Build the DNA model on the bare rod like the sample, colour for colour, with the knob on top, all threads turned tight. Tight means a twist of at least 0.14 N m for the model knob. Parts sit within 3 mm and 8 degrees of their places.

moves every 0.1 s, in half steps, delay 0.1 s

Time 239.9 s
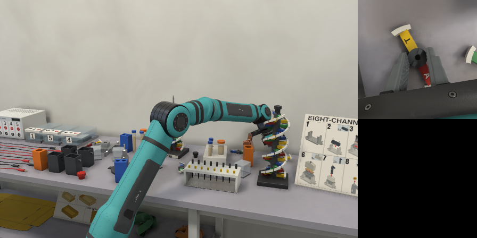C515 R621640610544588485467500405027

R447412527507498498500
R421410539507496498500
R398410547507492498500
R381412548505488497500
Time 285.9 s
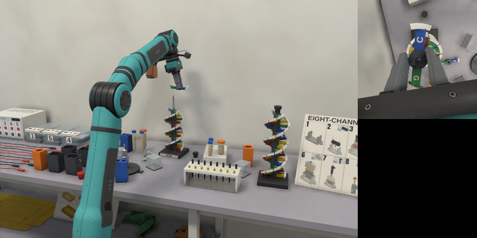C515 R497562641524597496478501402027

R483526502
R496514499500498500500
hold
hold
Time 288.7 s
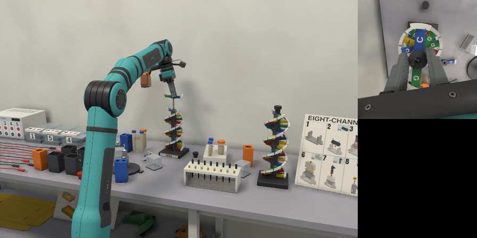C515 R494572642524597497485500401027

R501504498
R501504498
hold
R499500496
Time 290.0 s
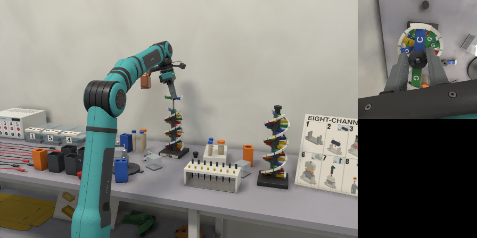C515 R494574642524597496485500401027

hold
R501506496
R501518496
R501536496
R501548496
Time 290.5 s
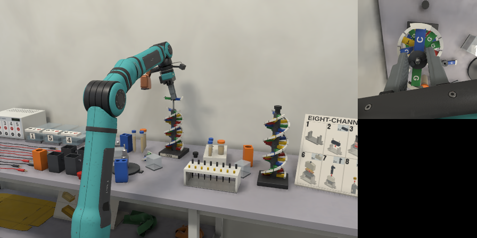C515 R494576642524597497485500401027

R501552496
R501548496
R501534498
R499520498
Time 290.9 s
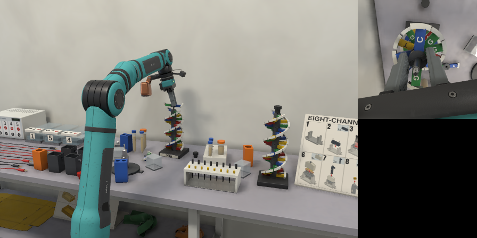C515 R494584641524597496485500401027

hold
hold
R501498496
hold
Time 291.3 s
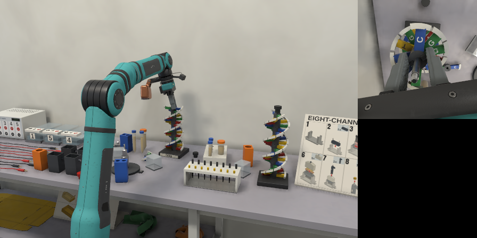C515 R494587642524597497485500401027

hold
R501498498500500500513
hold
hold
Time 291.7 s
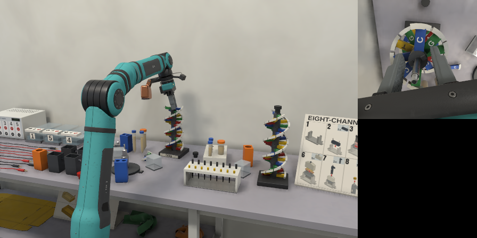C515 R494587642524597496485500401040

hold
R499496496
R497486497
R494472498
R489448501
R481428501
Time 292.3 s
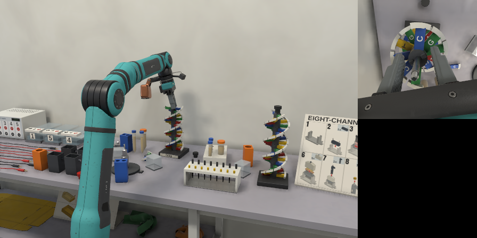C515 R493585642524597496485500401040

R466416503502506501500
R446418508504514501500
R421444516507528504500
R398474524509542505497
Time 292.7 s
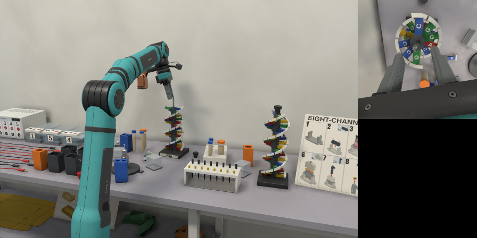C515 R488573643523597497482501402040

R375510532513558506500
R361534539517568507500
R356554542519574507500
R358562542518574509500
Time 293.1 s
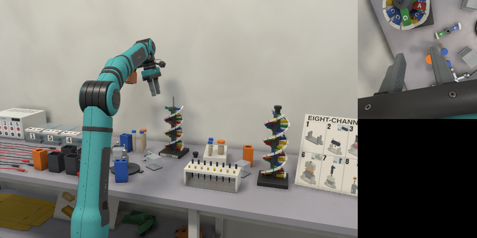C515 R468572649520598497452507412037

R359566545516574509500
R359568545518574509500
R359570546518576509500
R361570545518576509500
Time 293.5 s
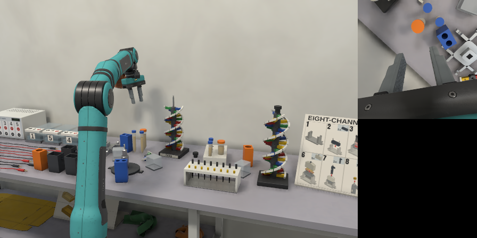C515 R440585658514599500415512448037

R363572546518576509500
R363574546516576511500
R365574546516576511500
R366576549516576511500
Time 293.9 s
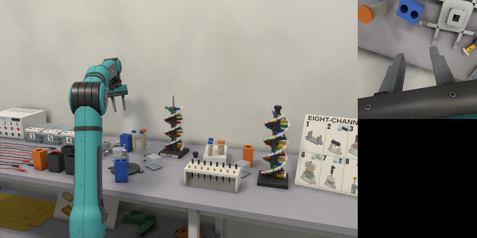C515 R419596666511599503401511487037

R372584550514578510500
R378588552511578511500
R397594551506576514500
R418600550500570515500
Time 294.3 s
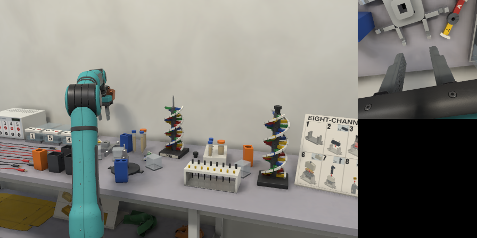C515 R394613676507599507408503540037

R449596542494558513500
R470586533491544512500
R490560520492528508500
R499538510493516504500
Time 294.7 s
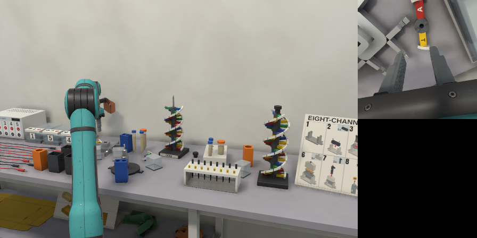C515 R385628683502600503425499567037

hold
hold
R501498498
hold
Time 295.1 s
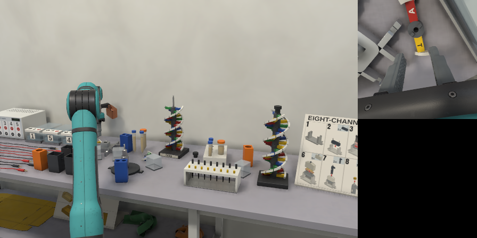C515 R385634685500600500430500572037

hold
R501500498
R499504498
R499508498
R499510498
R501510498
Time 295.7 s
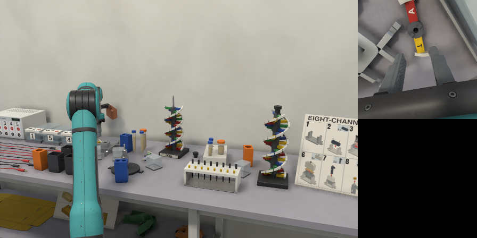C515 R385635685500600500430500572037

R501510498
R501510498
R499510498
R499512498
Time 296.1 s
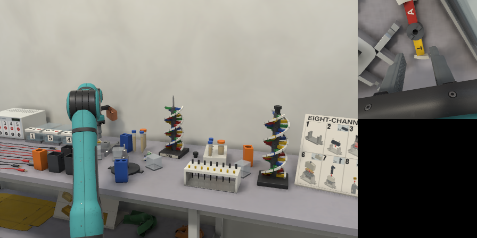C515 R385637685500600500430500572037

R499512498
R501510498
R501510498
R501510498
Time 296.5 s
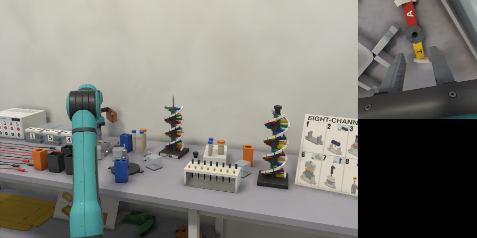C515 R384640685500600500430500572037

R501510498
R501510498
R501510498
R499512498
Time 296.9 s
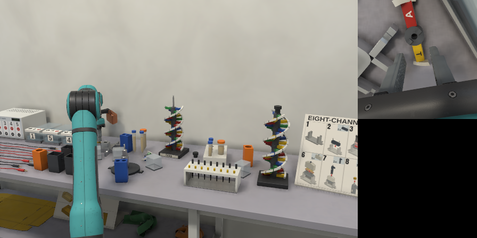C515 R385642685500600500430500572037

R499512498
R499510498
R501510498
R501508498
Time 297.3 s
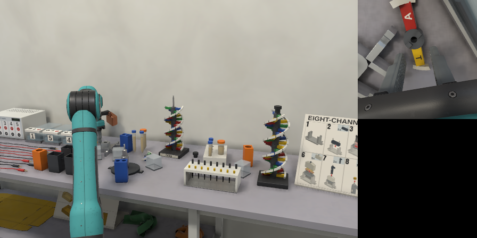C515 R384645685500600500430500572037

hold
hold
hold
R501496498499500502463
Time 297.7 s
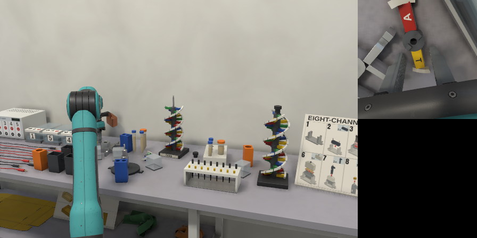C515 R384646685500600500430500572037

hold
hold
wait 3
R499486498
R499474498
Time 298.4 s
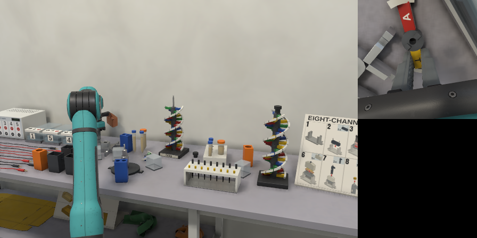C515 R384646685499600500430500572013

R501452498502500499500
R503432497502498499500
R505412491502494499500
R509398484504488501500
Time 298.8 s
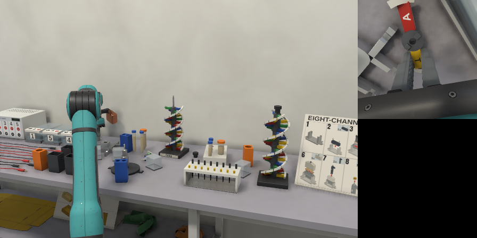C515 R384640685500600500430500571013

R518388472506480500500
R528382464508472500500
R545376456509460498500
R560376454507448498500
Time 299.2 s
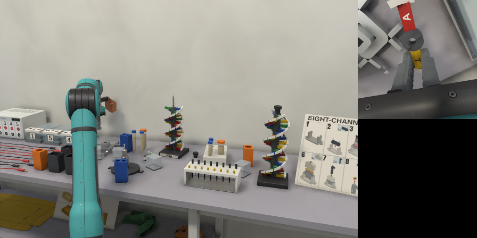C515 R388619681500600504421497561013

R582380452505436497500
R597386450503428497500
R610396447501422496500
R618402447502418494500
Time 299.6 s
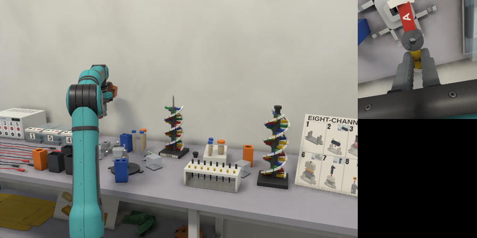C515 R402599673499600507404497527013

R626410447500414494500
R630416448498412493500
R633422447496412493500
R633424447496412491500
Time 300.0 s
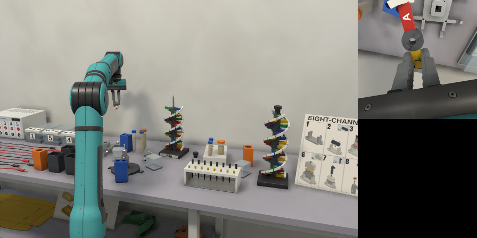C515 R421585665499600507402500481013

R635424446498412491500
R637428446496410491500
R639430447496410491500
R636436448496410491500
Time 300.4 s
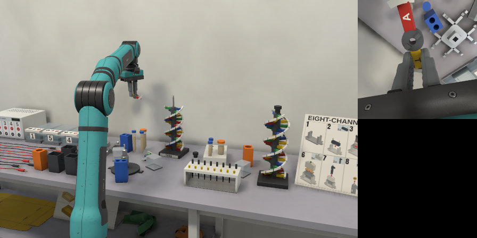C515 R444572656501600505425504433013

R635442448496410493500
R632454451493410494500
R624476455492414498500
R610498462492422500500
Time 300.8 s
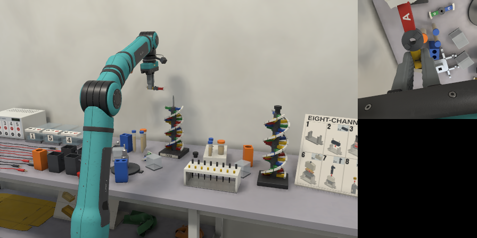C515 R471561646502600504478504402013

R585520471493438502500
R558532478495456503500
R530536488496474501500
R512528493
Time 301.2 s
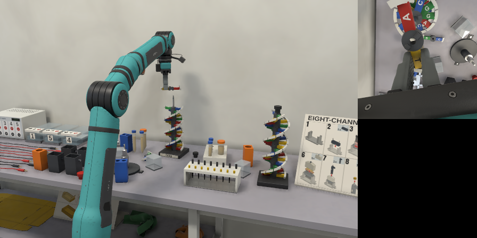C515 R485565641500600501515501401013

R503514497
hold
hold
hold
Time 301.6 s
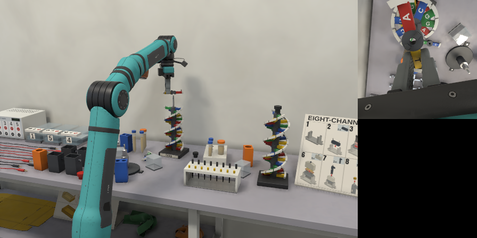C515 R486568641500600500518500402013

R499498498
R499502496
R501508496
R501510496
R501512496
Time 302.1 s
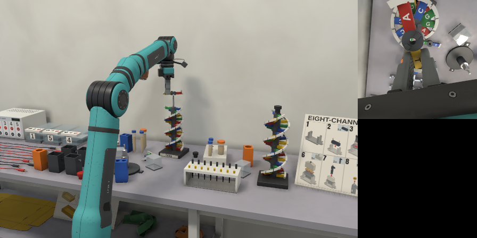C515 R486569641500600500517500402013

R501512496
R501512496
R501510498
R499510498
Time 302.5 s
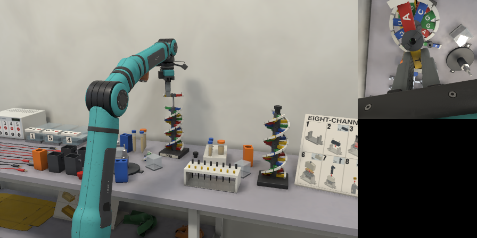C515 R486572641500600500517500402013

R499508498
hold
hold
hold
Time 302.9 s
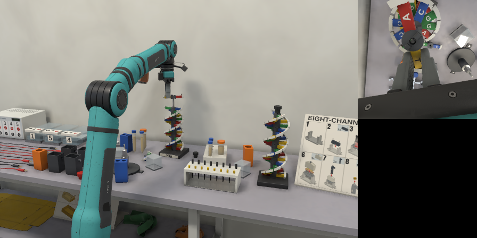C515 R486573641500600500517500402013

R501498496
hold
R501504496
R501506496
R501506496
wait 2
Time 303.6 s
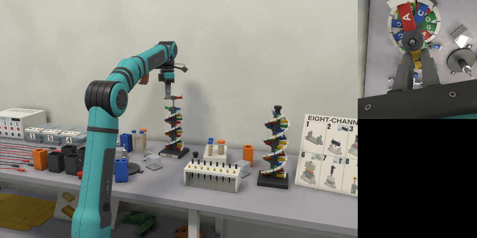C515 R486575640500600500518500402013

hold
R499508498
R499520498
R499534498
R501540498
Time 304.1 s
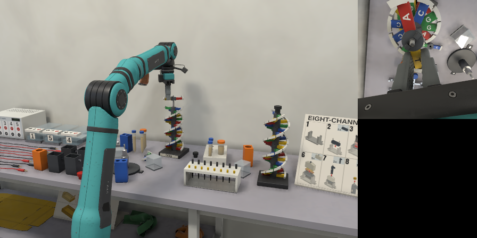C515 R486577641500600500517500402013

R501538498
R501532498
R499518496
hold
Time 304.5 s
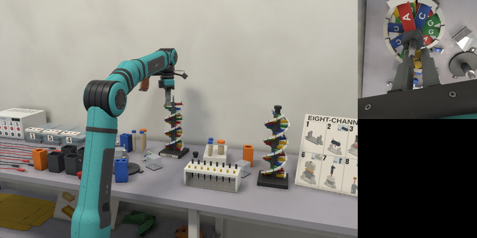C515 R486584641500600500517499402013

hold
R501498498
hold
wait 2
R501498498500500500513
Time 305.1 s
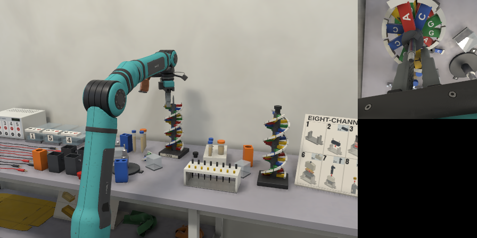C515 R486584641500600500517500402013

hold
hold
hold
R499490496
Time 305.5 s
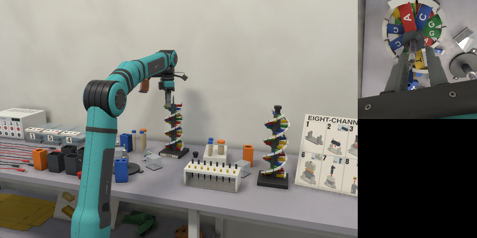C515 R486585641500600500517499402026

R499480496
R499460498
R496438499502502501500
R482428499501508502503
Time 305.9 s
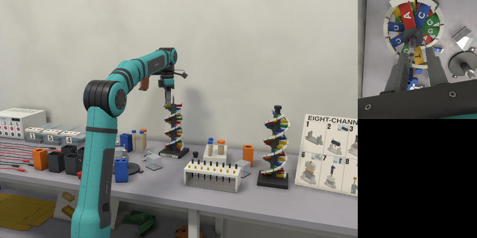C515 R486579641500600500517500402026

R458430495503518503500
R421454493503532505508
R387482490505546505500
R362510489506558508513
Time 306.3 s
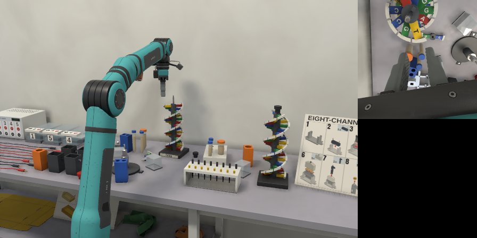C515 R474570640498600502501502400026

R348528487506562508500
R342538486508564510503
R340542487508564510500
R340542485508566510500
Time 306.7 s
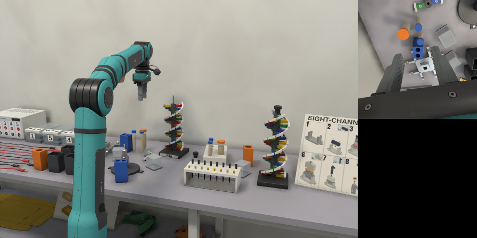C515 R447576639495600507463504407042

R340544485507566512500
R340546485509564513500
R343546484509564513500
R343546484509562511500
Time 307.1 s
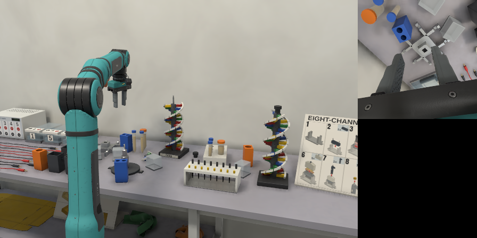C515 R423584637493599512433505426042

R343548482509564511500
R343550482509562511500
R346552481509564511500
R348552481509564511500
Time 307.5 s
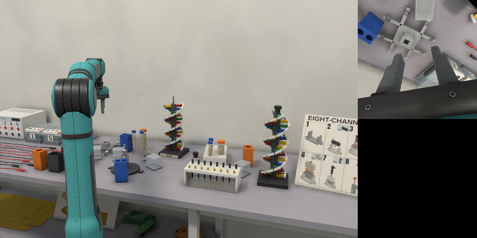C515 R396592635494598520410503457042

R348556479508564508500
R351560478508566508500
R355566477507568506500
R367576472505570505500
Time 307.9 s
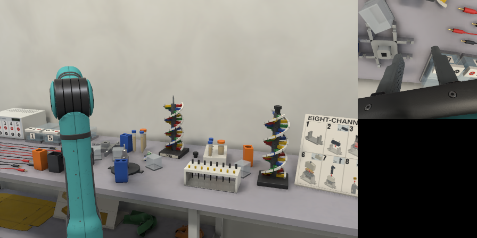C515 R366604631500596527400500501042

R382590468503574505500
R411600461501574502500
R445608458498570501500
R476598458496558499500
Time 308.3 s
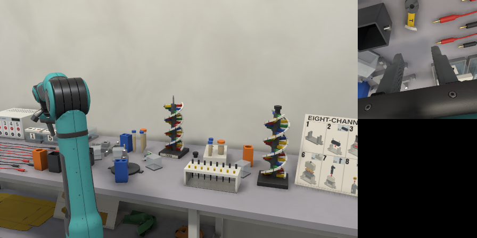C515 R350619627509596526408498539042

R499580465496544499500
R507552475496528499500
hold
R502506494498506499500
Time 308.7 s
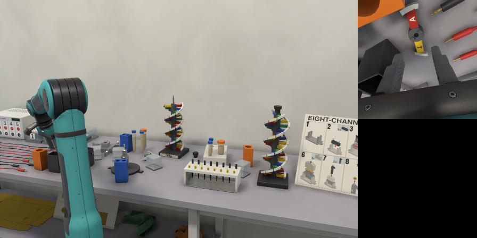C515 R349633621515597521421499561042

hold
R501498498500500500500
R501496498
R501498498
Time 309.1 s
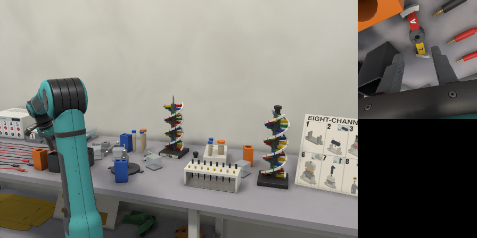C515 R349633621516597520422500562042

R499504498
R499510498
R501512498
R501510498
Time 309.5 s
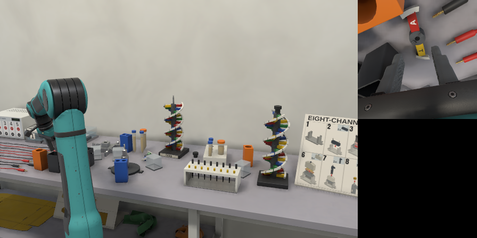C515 R349635621516597520421500562042

R501510498
R499510498
R498512499
R500512500
